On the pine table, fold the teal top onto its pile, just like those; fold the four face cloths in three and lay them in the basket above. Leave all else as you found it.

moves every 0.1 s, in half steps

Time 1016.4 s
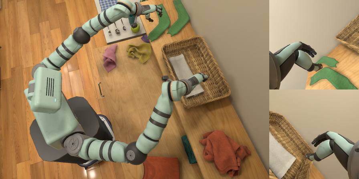C568 R563698337539590520579456542036t513515604i518564605m504564605e493703262 L520698432542590515416544469036t513485604i518436605m504437605e420709414

R501496459500506500500 B500500516
R502498466500504500500 B500500514
R501498470500504500500 B500500512
R500496476500504500500 B500500510
R499496482500504500500 B500500507
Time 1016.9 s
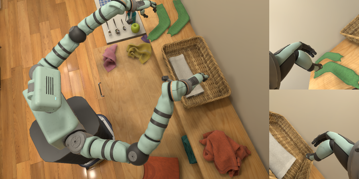C568 R563698337539590521579456543036t513515604i518564605m504564605e494704262 L514698439541590517418544464036t513485604i518436605m504437605e415709416

R497496488 B500500505
hold
R496496498
hold
hold
hold
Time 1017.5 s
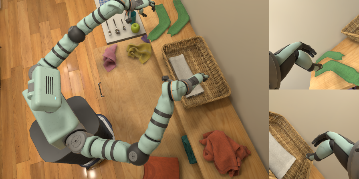C568 R563698337539590521579456542036t513515604i518564605m504564605e495704262 L513698440541590518418544464036t513485604i518436605m504437605e414709416

R503506508497504505500t500497500i500503500m500503500
R511516514495508511500
R516524518491510514500
R516528518491510514500
R516530518493510515500
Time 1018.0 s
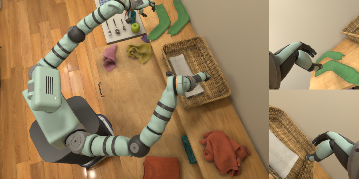C568 R567704341531594514586467539042t513512604i518567605m504567605e496704270 L513698440540590518418544464036t513485604i518436605m504437605e414709416

R515532516493510515500
R511536514493508515500
R508538512494508513500
R505538509495506511500
R504538506498504510500
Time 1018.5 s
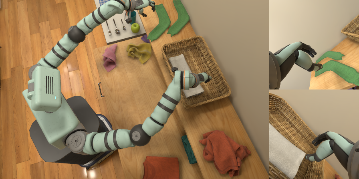C568 R571715344518598506592481534042t513512604i518567605m504567605e497706281 L513698440541590518418544464036t513485604i518436605m504437605e414709416

R503536503498504508500
R501536503497504507500
R498532504497502505500
R497526501498502504500
R496514498
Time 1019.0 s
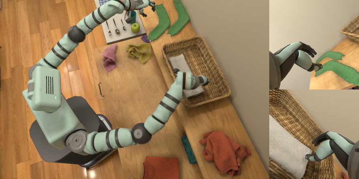C568 R572725345512599504594488531042t513512604i518567605m504567605e498710283 L513698440540590518418544464036t513485604i518436605m504437605e414709416

hold
hold
R496496500
hold
R496502500
R496508500
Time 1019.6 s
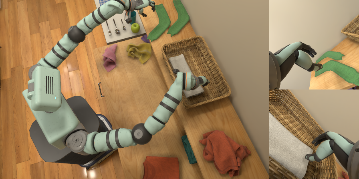C568 R572726345512599504594488531042t513512604i518567605m504567605e499710282 L513698440541590518418544464036t513485604i518436605m504437605e414709416

R498512499499500502500
R498512499
R496514500
R496514500
R496514500
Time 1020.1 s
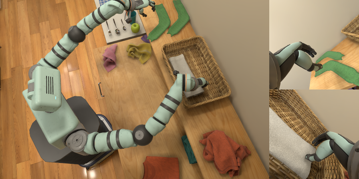C568 R572731345511599503594489531042t513512604i518567605m504567605e499712281 L513698440541590518418544464036t513485604i518436605m504437605e414709416

R496514498499500502500
R496512498
R496508500
R496504500
hold
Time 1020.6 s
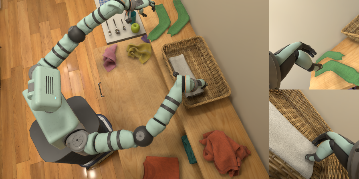C568 R572734345510599503594490531042t513512604i518567605m504567605e500714280 L513698440541590518418544464036t513485604i518436605m504437605e414709416

Rt500499500
hold
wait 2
R497496501
R497496503
hold
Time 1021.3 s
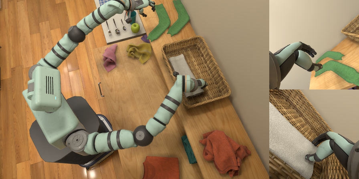C568 R572734345510599503595490531042t512511604i518567605m504567605e500714281 L513698440541590518418544464036t513485604i518436605m504437605e414709416

R495498502t501499501
hold
hold
hold
R497496501t500505499i500495500m500495500
R499498502
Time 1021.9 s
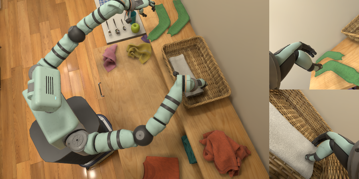C568 R572734346510599503595490531038t512513605i518564605m504564605e500714281 L513698440541590518418544464036t513485604i518436605m504437605e414709416

R499498502500500500500m500495500
R500498500499500502500t500504500i500496500m500495500
R500498500t500504500i500496500m500495500
R500498500i500496500m500495500
R500498500500500500500t500504500i500496500m500495500
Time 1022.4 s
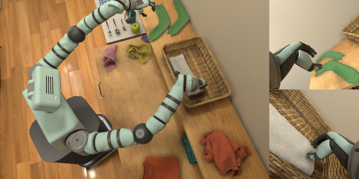C568 R573735346509600503595491531027t512518604i518558605m504557605e500714283 L513698440541590518418544464036t513485604i518436605m504437605e414709416

R500498500t500504500i500496500m500495500
R500498500t500504500i500496500m500495500
R500498500499500502500t500505500i500496500m500495500
R500498500t500505500i500496500m500495500
R499498502t500506500i500496500m500494500
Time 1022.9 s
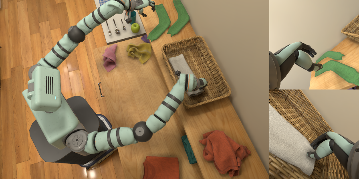C568 R574735346507600502595492531018t512521605i518553605m504551606e500714285 L513698440541590518418544464036t513485604i518436605m504437605e414709416

R500500500500500500500t500506499i500495500m500494499
R500500500t501507499i500495500m500493499
R502500501t501503499i500495500m500493499
R502500501500500500500i500494500m500493499
Ri500493500m500493499
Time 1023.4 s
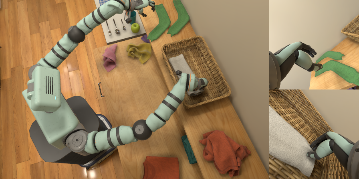C568 R575735347507600502595493531013t512520605i518547606m503546607e499714287 L513698440541590518418544464036t513485604i518436605m504437605e414709416

Rt501503500i500493499m500498499
Ri500492498
Rt501508499m500496498
Rt502518495i499489495m500492497
Rt503527491i498483492m501489495
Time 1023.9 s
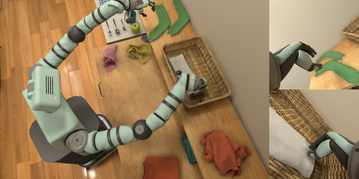C568 R575735347507600502595493531005t512523605i518541605m503541605e499714288 L513698440541590518418544464036t513485604i518436605m504437605e414709416

Rt503527490i497483492m501490496
Rm501492496
hold
Rt503526490i498484492m499491496
R496498498t503527490i497484492
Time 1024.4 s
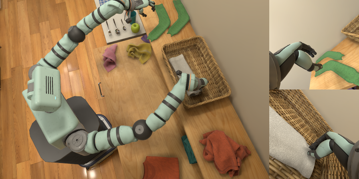C568 R575735347507600502595493531002t512525604i518540605m504539605e499714287 L513698440541590518418544464036t513485604i518436605m504437605e414709416

R493490497
R489484495501498498500t504528489i497483491m502491495
R487478494
R484474492502498496500
R481472493e495484487
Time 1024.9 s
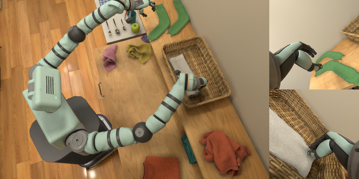C568 R573731346509600503594491532001t512525605i519539605m503538605e499712284 L513698440540590518418544464036t513485604i518436605m504437605e414709416

R479474493502498496500e496484485
R477474494502498496500
R477478494500500496500
R477474492503500495500
R476478491503498495500
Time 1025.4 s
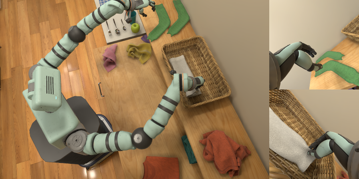C568 R568724344513599505593486533001t512525605i519539605m503538605e498709277 L513698441540590518418544464036t513485604i518436605m504437605e414709416

R476478491502498496500
R475482493502498496500
R477486494
R481488493501500498500
R487492499
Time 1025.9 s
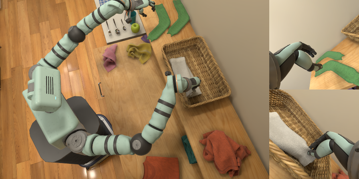C568 R563721342516599506592483534001t512525605i519539605m503538605e497707271 L513698440541590518418544464036t513485604i518436605m504437605e414709416

hold
R496496500
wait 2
R496502498499500502500
R497510501498500504500
R497514501498500504500
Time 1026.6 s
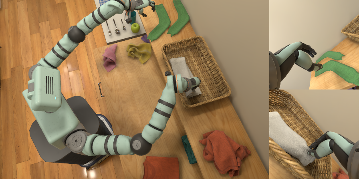C568 R563722342514599505593485534001t512525605i519539605m503538605e498707271 L513698440541590518418544464036t513485604i518436605m504437605e414709416

R498516499497500505500
R498518499497500507500
R497518501497500507500
R501518503497502507500
R505518503497502507500
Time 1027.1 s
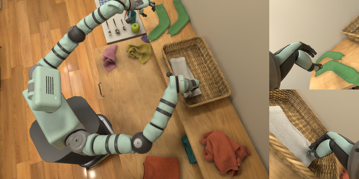C568 R563728342508600503594492534001t512525605i519539605m503538605e498709274 L513698440541590518418544464036t513485604i518436605m504437605e414709416

R507516503497502507500
R509514504498502508500
R512512503498502508500
R511510505497502507500
R511506505497502507500
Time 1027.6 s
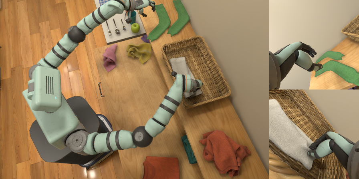C568 R567733343500600500595500532001t512525605i519539605m503538605e499711280 L513698440540590518418544464036t513485604i518436605m504437605e414709416

R509504504497502505500
R504502502498502504500
hold
hold
R496496498t503528489m502492495
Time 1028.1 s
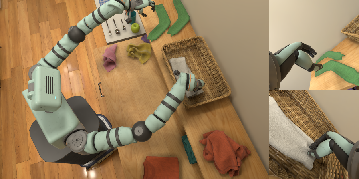C568 R569734344496600499595504531001t512525605i519539605m503538605e499711285 L513698440541590518418544464036t513485604i518436605m504437605e414709416

R498496499501500498500t502519493i498493496m501501498
R499496502t501502499i500512501m499516501
R499496502t501489500i500522501m499528502
R500496500501500498500t501486500i500521500m501521500
R500496500t500487500i499518499m502515499
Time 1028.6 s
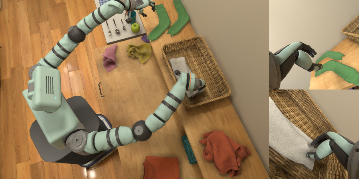C568 R570733344497600499595503531033t513516604i518560605m503563606e499711286 L513698440541590518418544464036t513485604i518436605m504437605e414709416

R498496499501500498500t500494500i499508500m501505499
R497494501t500498500i500503500
R499494502499500497500
R499494502
R500496500501500498500
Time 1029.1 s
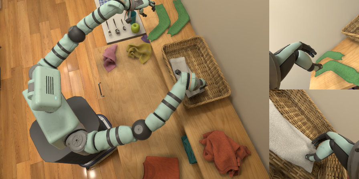C568 R571733345499600499595501531041t513512604i518566605m503566605e499711287 L513698440541590518418544464036t513485604i518436605m504437605e414709416

R500496500
R498496499501500498500
R498496499
hold
hold
hold
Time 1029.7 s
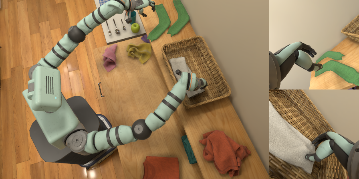C568 R572733345500600500595500531041t513512604i518566605m503566605e499712287 L513698440541590518418544464036t513485604i518436605m504437605e414709416

R494484499502498496500
R494472499503496495500
R495464497503494495500
R495462496500492496500
R495460496501490494500
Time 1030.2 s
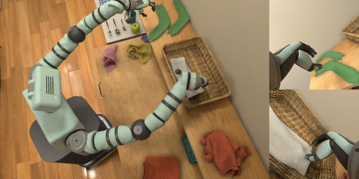C568 R572726344503600501593497536041t513512604i518566605m503566605e498709287 L513698440541590518418544464036t513485604i518436605m504437605e414709416

R495458496503488495500
R495458491503486495500
R492460488503484495500
R492462483502482496500
R493464481502480496500
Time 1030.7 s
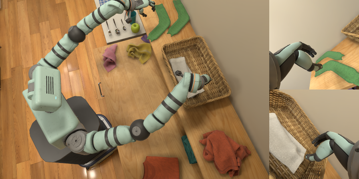C568 R571716342508600504587492548041t513512604i518566605m503566605e497706286 L513698440541590518418544464036t513485604i518436605m504437605e414709416

R493468481502480496500
R494472484501482498500
R493484490
R493494497501496498500
hold
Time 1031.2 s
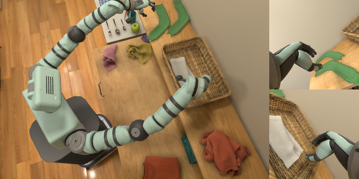C568 R571711339509599506580489559041t513512604i518566605m503566605e496705285 L513698440541590518418544464036t513485604i518436605m504437605e414709416

hold
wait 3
R493496501
hold
hold
hold
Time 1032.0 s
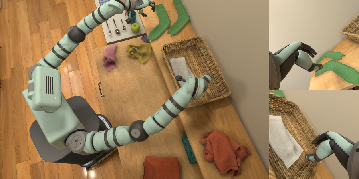C568 R571711339509599506580489559041t513512604i518566605m503566605e496705285 L513698440541590518418544464036t513485604i518436605m504437605e414709416

R496510505498506504500t500502500
R498524510497514505500t500508499i500496499m500497499
R500532513497516505500t500503500i500498500m500498500
R500534513497516503500t500505500i500497500m500498500
R499536511497514503500t501512498i500492499m500495499
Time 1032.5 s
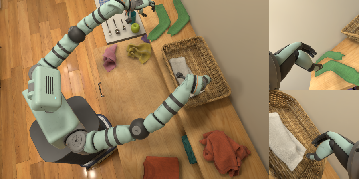C568 R572718342506600503586494550034t513517604i518563605m503564605e497707287 L513698441540590518418544464036t513485604i518436605m504437605e414709416

R499536506497514505500t500501500i500499500m500499500
R498536504497512505500t500497500m500499500
R499536502497512505500t499494501i500503501e501512512
R500534500498510504500e503508508
R498530499499508502500
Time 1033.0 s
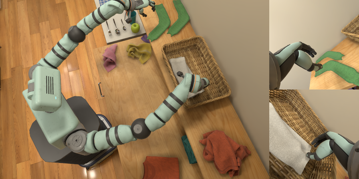C568 R573727343501600500591499540031t513518604i518562605m503562605e498710288 L513698440541590518418544464036t513485604i518436605m504437605e414709416

R496524498499504502500
R494520499t500499500
R496516500
R496512500
R496508500
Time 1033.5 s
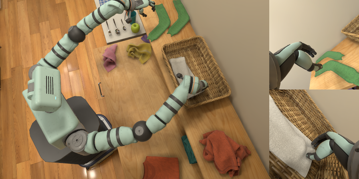C568 R573734343500600500592500538032t512517604i518562605m503562605e499713285 L513698440541590518418544464036t513485604i518436605m504437605e414709416

R495506497
hold
R496500498
hold
hold
Rt500504501i500494500m500496501
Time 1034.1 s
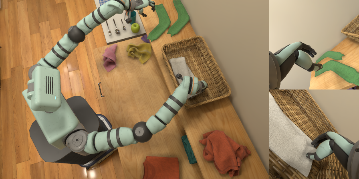C568 R573735343500600500592500538031t512517604i518562605m503562605e499713285 L513698440541590518418544464036t513485604i518436605m504437605e414709416

hold
Rt500504500i500494500m500495500
Rt500506500i500494500m500494500
Rt500507500i500494500m500494500
Ri500494500m500494500
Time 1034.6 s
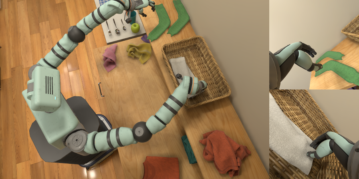C568 R573735343500600500592500538018t512522605i518552606m503553606e499713285 L513698440541590518418544464036t513485604i518436605m504437605e414709416

Rt500507499i500494499m500494499
Ri500493499m500493499
Rt501504499i500494500
Ri500495500m500494499
Ri500494499m500493499
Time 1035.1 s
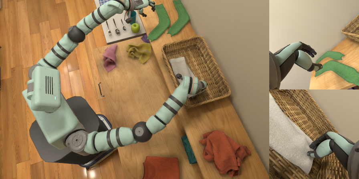C568 R573735343500600500592500538011t512523605i518546606m503548606e499713285 L513698440541590518418544464036t513485604i518436605m504437605e414709416

Ri500493498m500494499
Rm500494499
Rm501494500
Rt500504499i499499500m501497499
Rt501514497i499495498m501496497
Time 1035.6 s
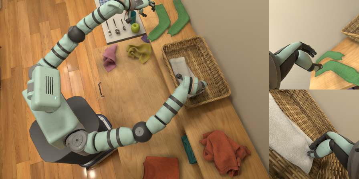C568 R573735343500600500592500538006t513523605i518541605m503543607e499713285 L513698440541590518418544464036t513485604i518436605m504437605e414709416

Rt502523493i498489495m500493495
Rt503528489i498485492m500491494
Rm501491495
hold
hold
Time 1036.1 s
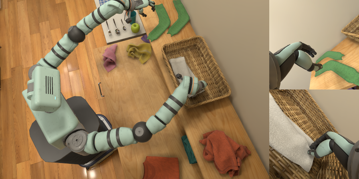C568 R573735343500600500592500538001t513527604i517540605m505542605e499713285 L513698440541590518418544464036t513485604i518436605m504437605e414709416

hold
Rt502525490
Rm499491495
hold
Ri498484492
Rm502491496
hold
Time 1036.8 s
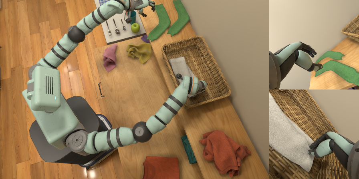C568 R573735343500600500592500538000t513528604i518541605m502540605e499713285 L513698440541590518418544464036t513485604i518436605m504437605e414709416

Rt502526490
Rt502526489m500491495
hold
Ri497483491
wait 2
R494484499503500495500
R491466500505500489500
